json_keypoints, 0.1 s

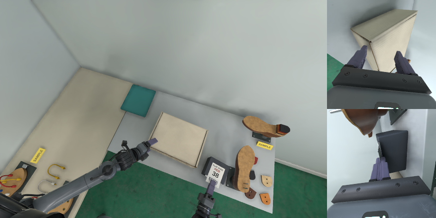R 267 -253 879, 98 -16 -13, -13 2 -99, 0. L 334 139 943, 62 -33 -71, 63 -34 70, 76. Base. Head 20 66. Camera 216 20 1792, 38 14 -91, 34 -94 0
{"right": {"points": [149.8, -234.6, 894.4, 268.6, -253.6, 889.1, 266.0, -253.2, 869.0]}, "left": {"points": [260.2, 178.8, 1028.2, 364.3, 122.6, 976.3, 304.0, 154.8, 909.0]}, "base": [0.0, 0.0, 0.000], "head": [0.349, 1.150]}

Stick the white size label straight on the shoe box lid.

{"right": {"points": [151.6, -232.9, 915.0, 270.3, -252.0, 908.2, 267.5, -251.6, 888.1]}, "left": {"points": [260.2, 178.9, 1028.4, 364.4, 122.7, 976.6, 304.0, 154.9, 909.3]}, "base": [0.0, -0.1, 0.000]}
